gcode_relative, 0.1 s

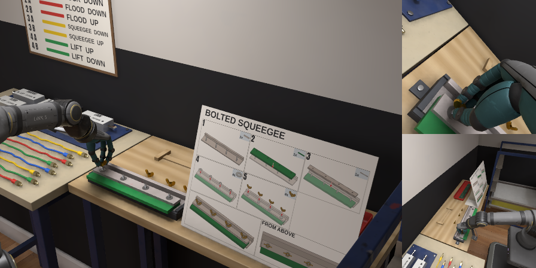R 528 185 67, -1 0 -100, 100 1 -1, 5, tips 13 29 104, 18 46 106, 4 48 105. Base. Camera -307 -802 784, 71 54 -45, 60 -80 -2

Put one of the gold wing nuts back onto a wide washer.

G91 G1 X0.1 Y-0.1 Z-1.3 A0.0 B0.0 C0.0 S0.0
